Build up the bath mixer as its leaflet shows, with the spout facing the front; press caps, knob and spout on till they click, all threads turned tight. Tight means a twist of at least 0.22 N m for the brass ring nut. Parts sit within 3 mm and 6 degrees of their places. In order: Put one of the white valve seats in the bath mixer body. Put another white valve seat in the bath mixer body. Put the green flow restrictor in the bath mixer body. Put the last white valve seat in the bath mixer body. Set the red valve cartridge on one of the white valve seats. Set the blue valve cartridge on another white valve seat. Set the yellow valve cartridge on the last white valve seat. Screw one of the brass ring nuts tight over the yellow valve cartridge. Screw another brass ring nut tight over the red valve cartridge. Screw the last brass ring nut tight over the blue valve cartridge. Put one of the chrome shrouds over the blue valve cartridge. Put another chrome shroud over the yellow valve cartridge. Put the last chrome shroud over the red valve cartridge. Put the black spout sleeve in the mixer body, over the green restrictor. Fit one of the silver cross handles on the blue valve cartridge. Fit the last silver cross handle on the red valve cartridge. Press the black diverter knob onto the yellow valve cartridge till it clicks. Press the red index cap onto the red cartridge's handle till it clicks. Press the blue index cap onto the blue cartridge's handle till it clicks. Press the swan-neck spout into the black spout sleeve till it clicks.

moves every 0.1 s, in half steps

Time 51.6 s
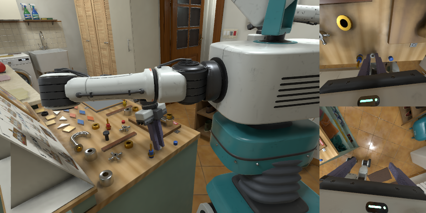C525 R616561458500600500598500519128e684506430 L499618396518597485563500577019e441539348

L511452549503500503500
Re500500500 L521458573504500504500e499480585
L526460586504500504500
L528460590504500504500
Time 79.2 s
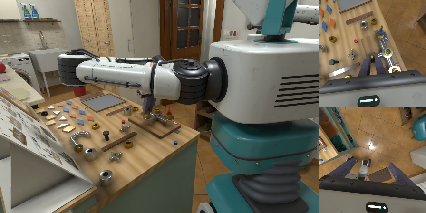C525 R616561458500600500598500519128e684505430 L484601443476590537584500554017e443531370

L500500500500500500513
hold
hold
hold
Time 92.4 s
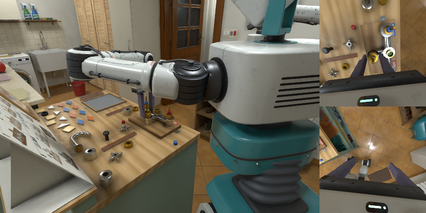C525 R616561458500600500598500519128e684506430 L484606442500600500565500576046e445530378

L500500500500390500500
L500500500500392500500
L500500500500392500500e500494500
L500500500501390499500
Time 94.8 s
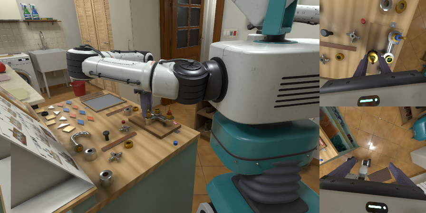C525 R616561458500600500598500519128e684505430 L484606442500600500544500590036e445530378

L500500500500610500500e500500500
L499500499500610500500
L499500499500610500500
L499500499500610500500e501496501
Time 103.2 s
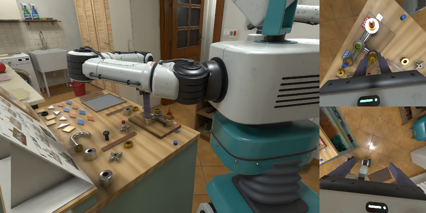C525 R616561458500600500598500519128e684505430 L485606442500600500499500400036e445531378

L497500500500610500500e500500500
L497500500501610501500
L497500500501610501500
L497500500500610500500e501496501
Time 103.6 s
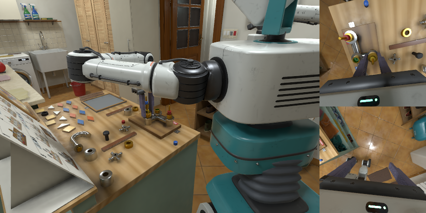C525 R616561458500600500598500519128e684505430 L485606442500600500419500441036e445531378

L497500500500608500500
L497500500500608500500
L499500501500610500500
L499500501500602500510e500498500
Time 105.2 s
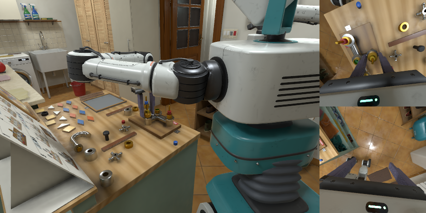C525 R616561458500600500598500519128e684505430 L484606442500600500417500445046e445531379

L500500500500392500500e498496496
L501500499500390500500
L501500499500390500500
L499500499500392500500e501496501
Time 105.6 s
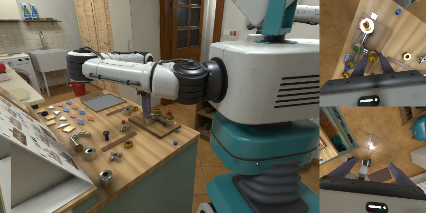C525 R616561458500600500598500519128e684506430 L484606442500600500494500400046e445531378

L500500500500392500500
L501500501500390500500
L500500500500390500500
L499500499500390500500e501494501
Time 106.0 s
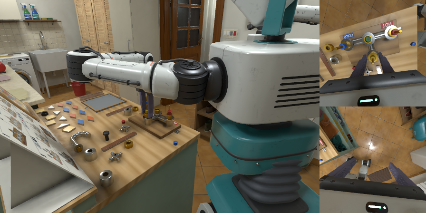C525 R616561458500600500598500519128e684505430 L484606442500600500570500428046e445531378

L500500500499392499500
L500500500499392499500
L500500500500390500500
L500500500500390500500e501494501
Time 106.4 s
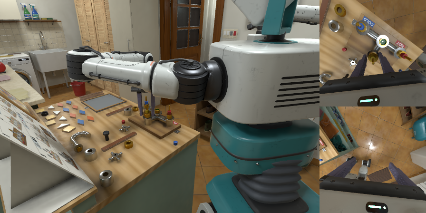C525 R616561458500600500598500519128e684505430 L484606442500600500600500503046e445531378

L500500500500392500500
L500500500500392500500
L501500499500390500500
L500500500500390500500e500498500
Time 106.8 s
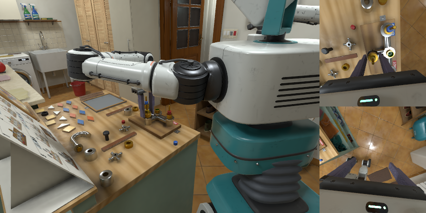C525 R616561458500600500598500519128e684505430 L484606442500600500566500575046e445530378

L500500500500390500500
L500500500501390499500
L500500500501392499500e500496497
L500500500500392500500
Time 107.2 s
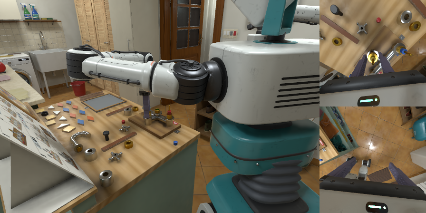C525 R616561458500600500598500519128e684506430 L484606442500600500489500599046e445530378

L501500501500390500500
L500500500500398500500
L500500500500436500500
Le500496500
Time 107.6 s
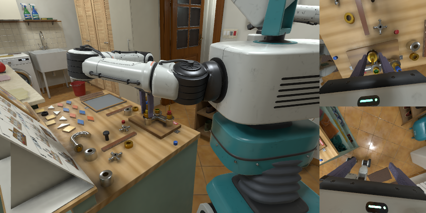C525 R616561458500600500598500519128e684506430 L484606442500600500435500576046e445530379

L500500500
L500500500500500500479
hold
hold
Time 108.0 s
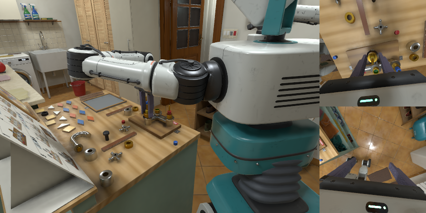C525 R616561458500600500598500519128e684505430 L484606442500600500435500576037e445529379

hold
hold
hold
hold
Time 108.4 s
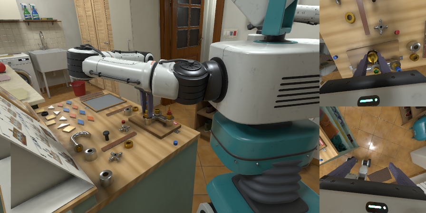C525 R616561458500600500598500519128e684505430 L484606442500600499435500576036e445529379

hold
L499500501501542499500
L499500501501584499500
L499500501500598500500e500498500
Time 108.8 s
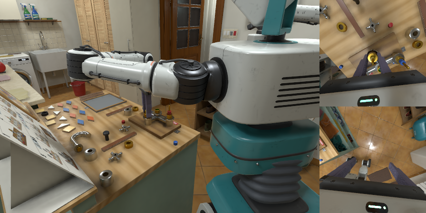C525 R616561458500600500598500519128e684505430 L484606442500600500470500595036e445530378

L499500501500598500500
L499500501500598500500
L499500501501598501500
L499500501501598501500e501496501
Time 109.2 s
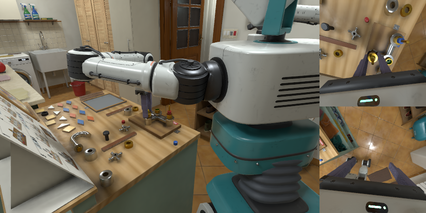C525 R616561458500600500598500519128e684505430 L484606442500600500542500591036e445530379

L500500500500598500500
L500500500500598500500
L499500499500598500500
L499500499500598500500e498496496
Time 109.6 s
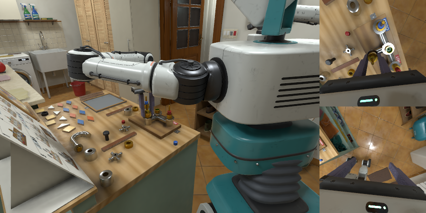C525 R616561458500600500598500519128e684506430 L485606442500600500592500539036e445530379

L499500499500598500500
L499500499500598500500
L499500499500592500500
L499500499500560500500
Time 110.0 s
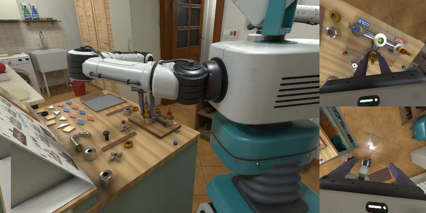C525 R616561458500600500598500519128e684506430 L485606442500600500596500473035e445530379

L497500500500522500500
hold
hold
L497500500500504500511
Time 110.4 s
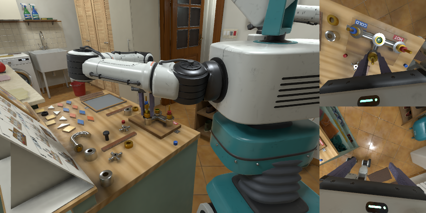C525 R616561458500600500598500519128e684506430 L485606442500600500595500470035e445531378

hold
hold
hold
hold
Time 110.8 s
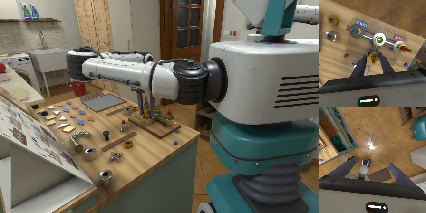C525 R616561458500600500598500519128e684506430 L484606442500600500595500469046e445531378

L501500499
hold
hold
hold
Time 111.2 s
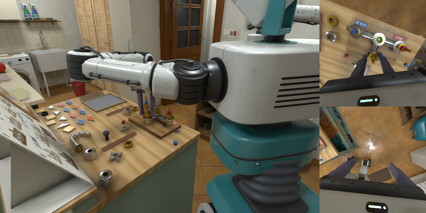C525 R616561458500600500598500519128e684506430 L484606442500600500595500469046e445531378

L500500500500474500500
L500500500500446500500e501494501
L500500500500436500500
L500494500500442500500
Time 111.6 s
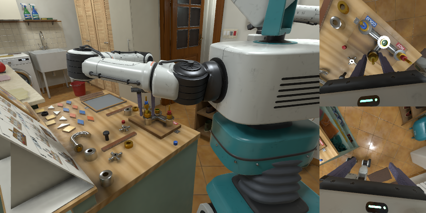C525 R616561458500600500598500519128e684506430 L484606442500600500600500506046e445530378

L500472500500464500500
L500444500500486500500
L498418496
L494412486500496500508
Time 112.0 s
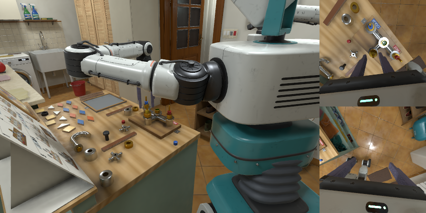C525 R616561458500600500598500519128e684506430 L484592441500600501598500517046e445527377

L481450457500484500500
L467500430497474500500
L460536420497470500500
L461556419499470499500
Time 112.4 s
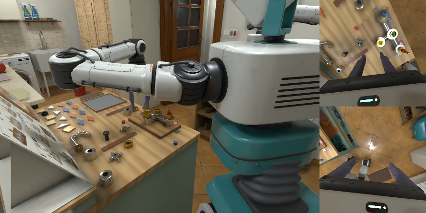C525 R616561458500600500598500519128e684506430 L477594427500600500593500536054e442531363

L463564420500470500500
L464564422499470501500
L464562422499472501500
L467560427500474500500
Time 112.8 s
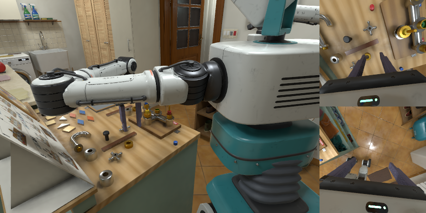C525 R616561458500600500598500519128e684506430 L469608409500600500583500556054e442539342

L475554445500480500500
L484544468499488499500e512514462
L493530487497494500500e504512487
L497514497e500506500
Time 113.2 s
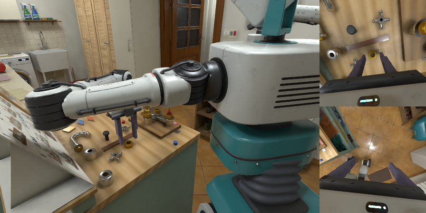C525 R616561458500600500598500519128e684506430 L466616403500600500578500562054e445543331

L500504500e499500499
Le499498499
hold
hold
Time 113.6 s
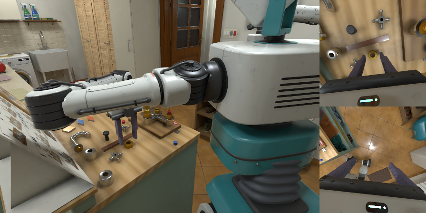C525 R616561458500600500598500519128e684506430 L466616403500600500578500562054e445542332

hold
L500524500
L500544500500500500471
L499534499
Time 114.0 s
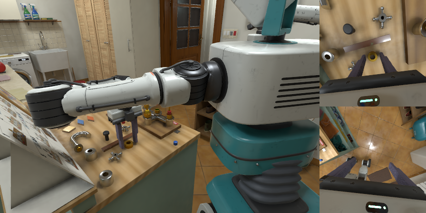C525 R616561458500600500598500519128e684506430 L466621403500600499578500562054e444542333

hold
hold
hold
hold
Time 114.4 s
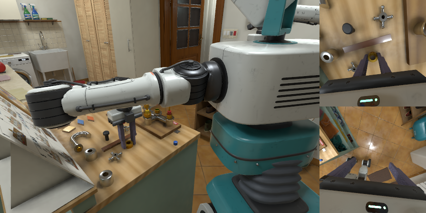C525 R616561458500600500598500519128e684506430 L466622403500600499578500562036e444542333

hold
hold
L507476504500498500500
L514454511500494500500
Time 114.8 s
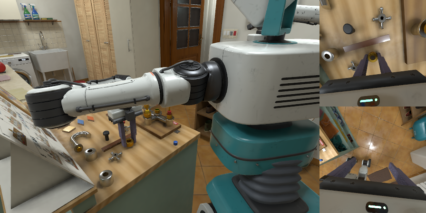C525 R616561458500600500598500519128e684506430 L467619404500600500577500563036e444542333

L533446526500486500500
L553448543500478500500
L565448551500476500500
L566448552500474500500
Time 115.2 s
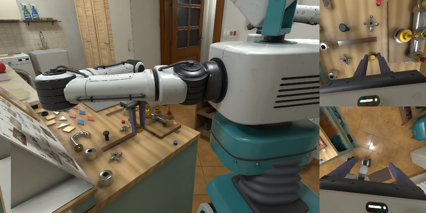C525 R616561458500600500598500519128e684506430 L479607413499600500566500575036e442538345

L565446551501474499500
L565446551500474497500e505456590
L568448551499474499500
L566448552500474500500
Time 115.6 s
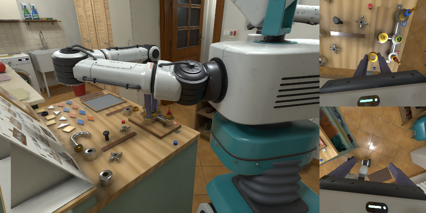C525 R616561458500600500598500519128e684506430 L493596424499600499550501587036e442529366

L566448549501474499500
L565448551501474499500
L565450551501474499500
L560458547501476499500
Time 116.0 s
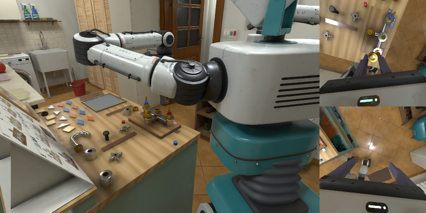C525 R616561458500600500598500519128e684506430 L507585435500600499532501595036e449520385

L540490530501484499500e526478542
L519522515501492499500
L503528506
L500516500
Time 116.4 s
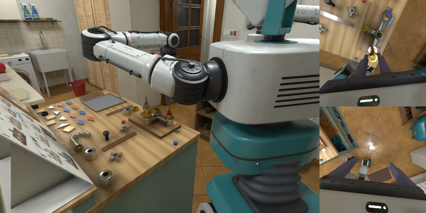C525 R616561458500600500598500519128e684505430 L511587438500600500526500596036e453518391

L500506500
hold
hold
hold
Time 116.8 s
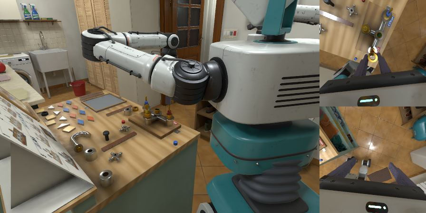C525 R616561458500600500598500519128e684505430 L511588438500600500526500596036e453518391

L500524500
L500548500
L500560500
L500558500
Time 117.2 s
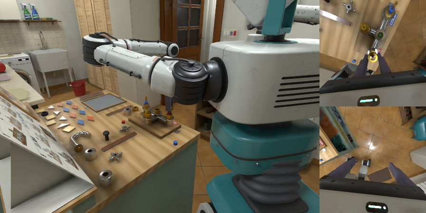C525 R616561458500600500598500519128e684505430 L511598438500600500526500596036e452522392

L500548500
L500536500
L500518500
L500504500
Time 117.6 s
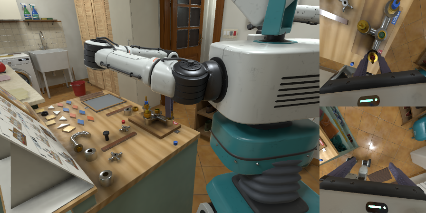C525 R616561458500600500598500519128e684505430 L511605438500600500527500596036e452525393

hold
hold
L500502500
L500504500500508500500e503496503
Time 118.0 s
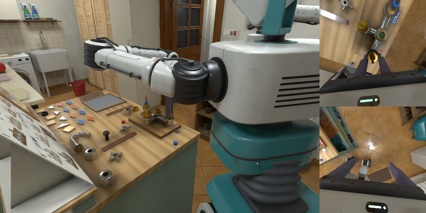C525 R616561458500600500598500519128e684505430 L511605438500600500527500596036e452526393

L500502500500544500500e503496503
L501502501500584500500
L501502501500602500500
L501502501500604500500e500500500
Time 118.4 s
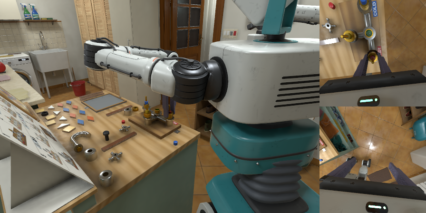C525 R616561458500600500598500519128e684505430 L511605438500600500578500563036e452526393

L501502501500604500500
L501502501500606500500
L501502501500606500500
L500502500500606500500e499500499
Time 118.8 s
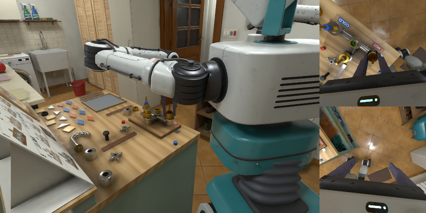C525 R616561458500600500598500519128e684506430 L511605438500600500599500488036e452527394

L500502500501606499500
L500502500500604500500
L501502501500604500500
L501502501500606500500e500498500
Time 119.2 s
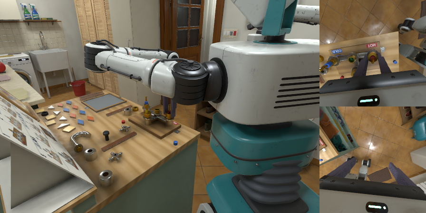C525 R616561458500600500598500519128e684506430 L511605438500600500561500421036e452527394

L500502500500606500500
L499502501500606500500
L499502501500606500500
L499502501500604500500e500498500
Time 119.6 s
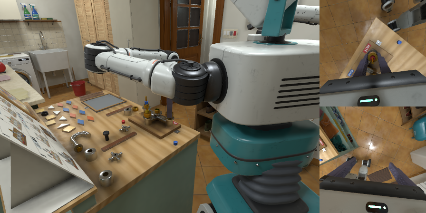C525 R616561458500600500598500519128e684506430 L511605438500600500495500400036e452528393

L500502503500604500500
L500502503500606500500
L500502503500606500500
L500502503500606500500e499498499
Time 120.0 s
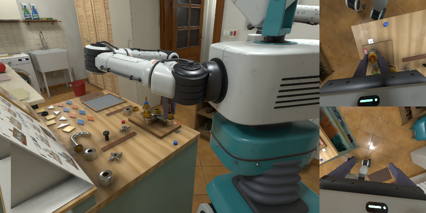C525 R616561458500600500598500519128e684506430 L511605438500600500419500441036e452529393

L500502503500606500500
L500502503500604500500
L500502503500604500500
L500502503500606500500e500498500
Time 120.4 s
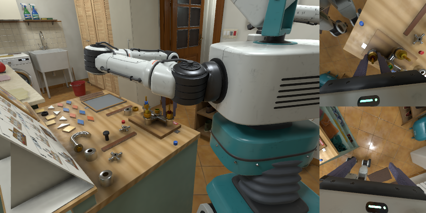C525 R616561458500600500598500519128e684506430 L511605438500600500401500516036e452529393

L500502503500606500500
L500502503500598500510
L500502503500560500500
L501502501500522500500
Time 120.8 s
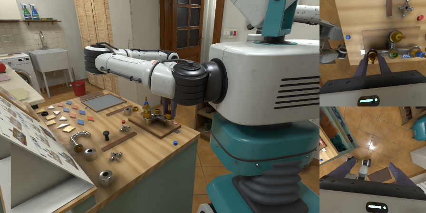C525 R616561458500600500598500519128e684506430 L511605438500600500426500567035e452529393

hold
hold
hold
L500500500500492500500
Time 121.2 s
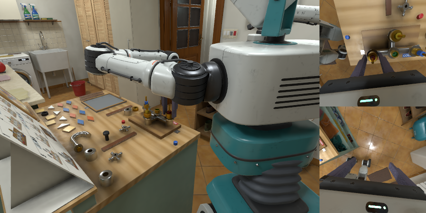C525 R616561458500600500598500519128e684506430 L511605438500600500426500568046e452530394

L500500500500454500500
L500500500500412500500e499494499
L500500500500394500500
L500500500500390500500
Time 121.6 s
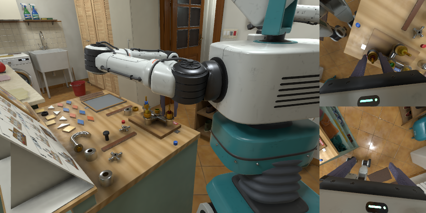C525 R616561458500600500598500519128e684505430 L511605438500600499400500509046e452529394

L500500500500390500500e499498499
L500498500501392501500
L500500500501392501500e500496500
L500500500500390500500
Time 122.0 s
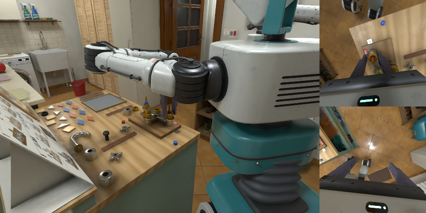C525 R616561458500600500598500519128e684505430 L511605438500600500426500433046e452529394

L500500500500390500500e499496499
L500500500500390500500
L500500500500392500500e501492499
L500500500500392500500
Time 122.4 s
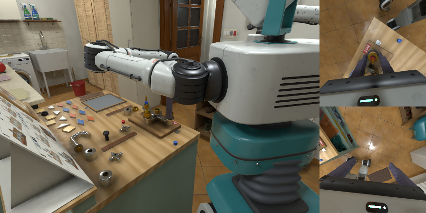C525 R616561458500600500598500519128e684506430 L511606438500600500499500400046e452528393

L500498500500390500500
L500498500500390500500
L500502500500390500500e501492501
L500502500500392500500
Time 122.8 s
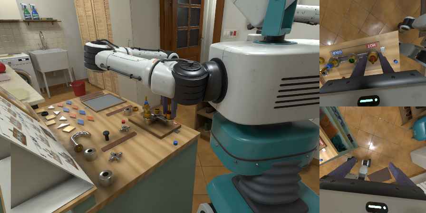C525 R616561458500600500598500519128e684506430 L511605438500600500566500425046e452527393

L500500500500392500500
L500500500500390500500
L500500500500390500500e500494500
L500500500500392500500
